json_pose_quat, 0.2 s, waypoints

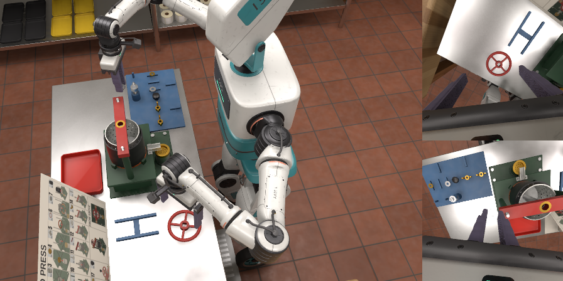R 466 -179 296, 0 0 -100, 36 93 0, 25. L 340 300 205, 0 0 -100, 62 -79 0, 128. Base. Camera 388 879 1409, -13 -56 -82, -98 22 1
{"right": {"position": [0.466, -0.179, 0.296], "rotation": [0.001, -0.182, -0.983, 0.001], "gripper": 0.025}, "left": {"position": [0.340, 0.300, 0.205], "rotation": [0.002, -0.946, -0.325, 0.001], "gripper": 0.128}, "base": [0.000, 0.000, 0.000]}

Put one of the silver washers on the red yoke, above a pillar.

{"right": {"position": [0.482, -0.151, 0.310], "rotation": [-0.002, -0.182, -0.983, -0.001], "gripper": 0.019}, "left": {"rotation": [0.000, -0.946, -0.325, 0.001]}}
